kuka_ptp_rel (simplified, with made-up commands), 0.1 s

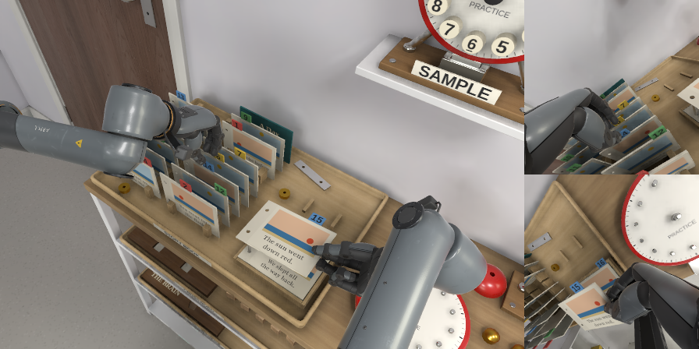R joints 36 33 -13 72 80 -102 90, 594 -186 114, -30 93 -21, 12 -19 -98, 0, tips 16 40 123, 24 53 125, 6 52 124, -14 43 56. L joints 42 46 -55 114 19 -83 74, 595 103 157, 10 2 -99, -99 -12 -10, 12, tips 17 -33 124, 25 -62 125, 6 -61 124, -13 -40 66. Torso joints 639. Base. Camera 252 -340 727, 50 43 -75, 67 -74 2

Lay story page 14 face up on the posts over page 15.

R: PTP_REL {A1 0.05, A2 0.08, A3 -0.23, A4 0.02, A5 -0.31, A6 0.06, A7 0.01}
L: PTP_REL {A1 0.35, A2 0.26, A3 -1.15, A4 -0.36, A5 -0.14, A6 0.73, A7 0.88}
L: GRIP(11.9)
SET_torso({t1 -1.0})
